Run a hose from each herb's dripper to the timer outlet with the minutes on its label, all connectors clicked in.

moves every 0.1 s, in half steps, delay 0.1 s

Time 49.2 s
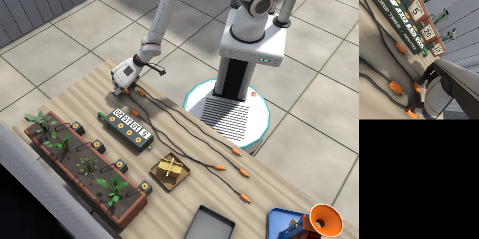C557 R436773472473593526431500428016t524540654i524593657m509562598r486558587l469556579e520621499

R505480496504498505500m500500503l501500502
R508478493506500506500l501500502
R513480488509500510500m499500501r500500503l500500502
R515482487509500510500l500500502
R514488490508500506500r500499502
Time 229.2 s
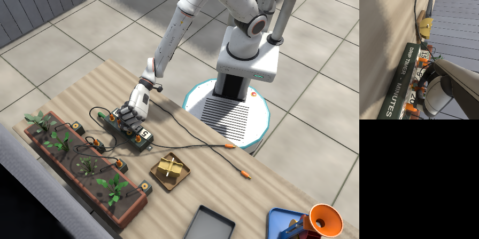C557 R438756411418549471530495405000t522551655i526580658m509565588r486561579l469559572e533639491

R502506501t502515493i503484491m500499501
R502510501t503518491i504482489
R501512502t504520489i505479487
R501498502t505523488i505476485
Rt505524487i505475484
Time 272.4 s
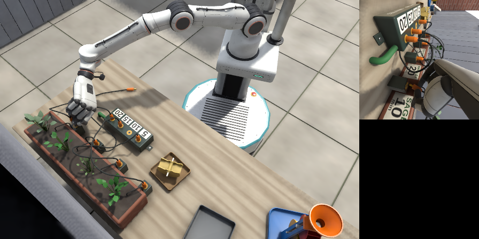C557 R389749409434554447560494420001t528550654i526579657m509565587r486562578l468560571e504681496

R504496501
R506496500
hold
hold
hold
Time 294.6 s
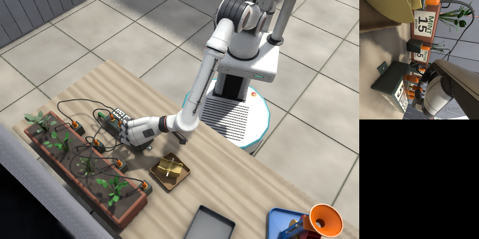C557 R448753405439548563428497431001t525550654i526579657m509564589r486562579l469559572e550652458

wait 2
R500500500
R500502500
R502504501
R502502501
R501502502
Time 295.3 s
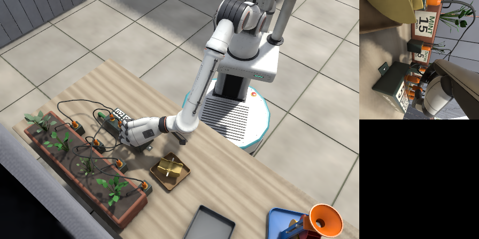C557 R448753405439548563428497431001t525550654i526579657m509564589r486562579l469559572e550652458

hold
R501502502
R501504502
R501506502
R501508502t502513494i503487492
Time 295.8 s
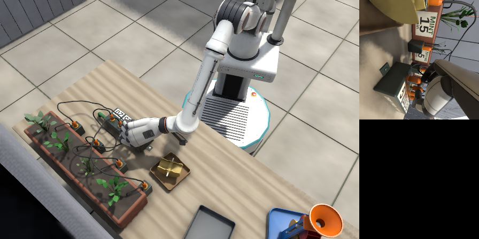C557 R448754404438548563428497431001t525550654i526579657m509564589r486562579l469559572e550653458

R501510502t503516493i504484491
R501498502t504519490i504481488
Rt504521489i502479487
hold
hold
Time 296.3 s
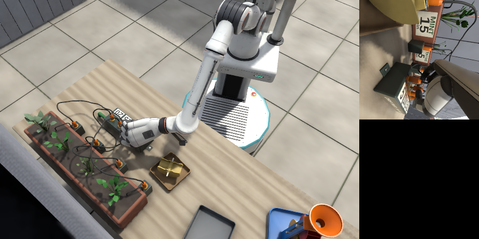C557 R448755404439548563427497431000t523550654i527579657m509564589r486562579l469559572e549653458

Ri504480487
hold
Rt506523488i505479486
R501502502501500502500t506526486i505476484
R503506503501500504500
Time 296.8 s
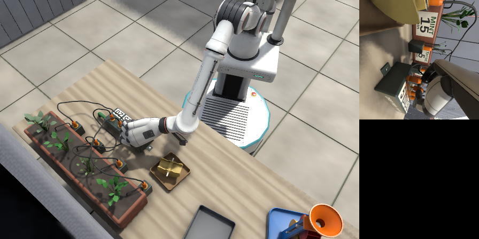C557 R448754405439548563428497431000t523550654i526579657m509564589r486562579l469559572e549653458

R503512503501500504500
R504518505501500504500t506526486
R502522508
R500524508
R501530510t505526486i505474483
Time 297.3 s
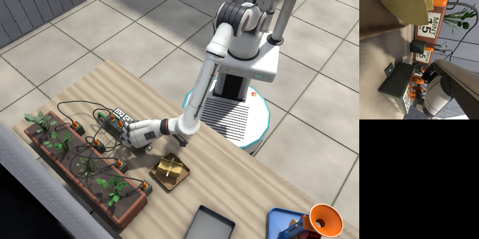C557 R448756405437546562428495431000t522551654i526579657m509564589r486562579l469559572e549655456

R502536512
R502536512
hold
hold
hold
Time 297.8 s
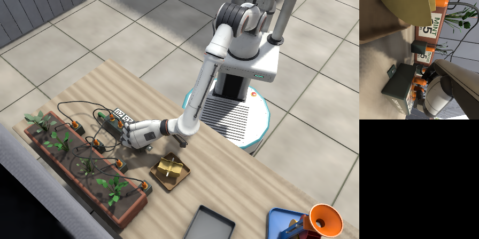C557 R448758404437547562428495431000t521551654i526579657m509565587r486562579l469559572e549655456

R501518510
R502508508
R501500504
R501494502
R501492502
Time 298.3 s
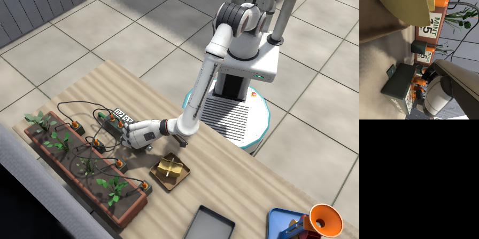C557 R448758404438547563428496431000t522551654i526579657m509565588r486562579l469559572e549655456

Rt505526486i505475484m500499501
Rt505526486
R502494501t505528485i506474483
Ri506473482
hold
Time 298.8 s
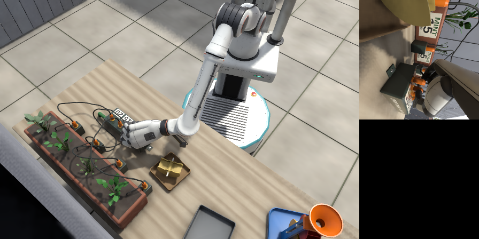C557 R448757404438546563428496431000t523551655i526579657m509565588r486562579l469559572e549655456

Ri506474482
R501496502t504519490i504483488m500498504r500499502l501499502
R501498502t502503496i501500495m500495508r500497508l501497508
Rt501491500i499513499m500499511r500498509l501498508
Rt500488502i498515500m500499515r500498506l501498510
Rt500487503i498515502m500501513r500500503
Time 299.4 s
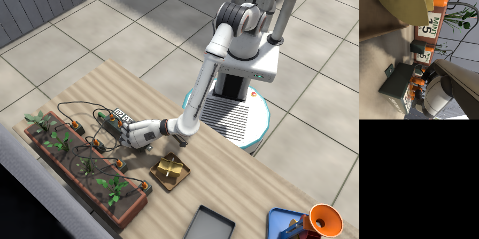C557 R448756404437546563428496431005t525547654i526585655m509562596r486559587l469557579e549655456

Rt500495500i499505500m500500511r500500503l501499504
R503504503t500500499m500501507r500500503
R506498500i500498500m500501505r500500503
R511490495r500499502
R514480491m500500502r500499502
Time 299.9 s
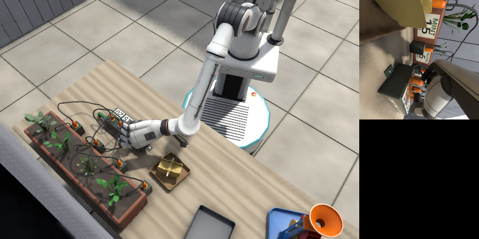C557 R449756404437546563428496431018t524539655i524594656m509562608r486559592l470556585e550655456

R519466486m501500500
R523452480m500500499r500499501
R530440474m500499497
R534430469m500499497
R534424469m500500497
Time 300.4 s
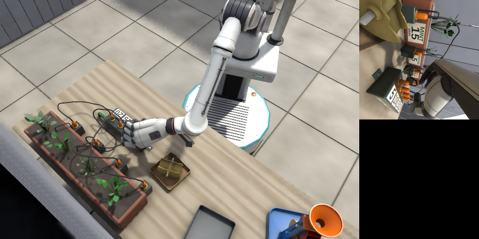C557 R456742397437546563428496431016t524540655i524593657m509562607r486557594l470556585e556649458

R533418471
R540412486
R547418504
R554426525
R560434540
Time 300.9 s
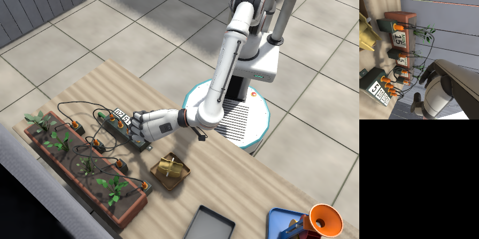C557 R466722394437546562428495430017t524540655i524593657m509562605r486557594l470556585e562641462

R562446552
R561456557
R552468555
R541478544
R524488530
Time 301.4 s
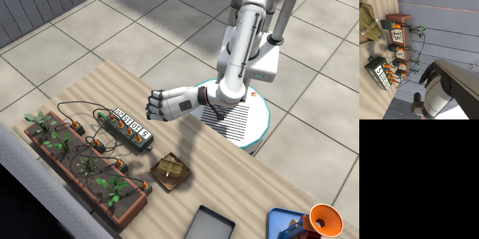C557 R483709408436546562429495430017t524540655i524593657m509562605r486557594l470556585e573626480

R514494517
R505498509
hold
hold
hold
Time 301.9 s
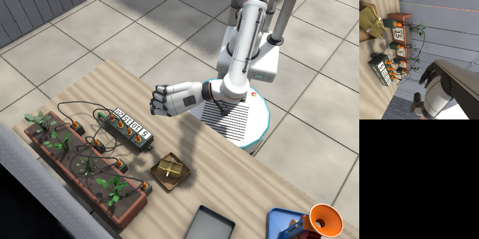C557 R484708410437546563428496431017t524540655i524593657m509562605r486557594l470556585e574625481

hold
hold
hold
hold
hold
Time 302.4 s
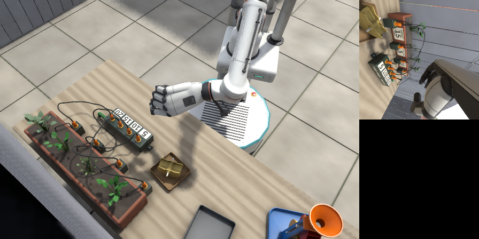C557 R484708410437546563428496431017t524540655i524593657m509562605r486557594l470556585e574625481

hold
hold
hold
hold
hold
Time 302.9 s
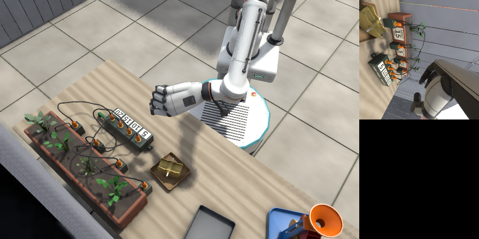C557 R484708410437546563428496431017t524540655i524593657m509562605r486557594l470556585e574625481

done
